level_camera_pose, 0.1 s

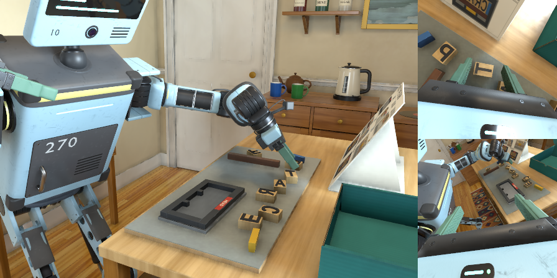R -306 96 623, 59 41 69, 73 9 -68, 110. L 240 350 953, 62 78 -5, -8 0 -100, 64. Base. Camera 426, 0 29 96, 100 -1 0
R424524406559541569573509432110 L560587488562578495492500400064 B500500500

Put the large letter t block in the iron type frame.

L560592489562578495492500400064
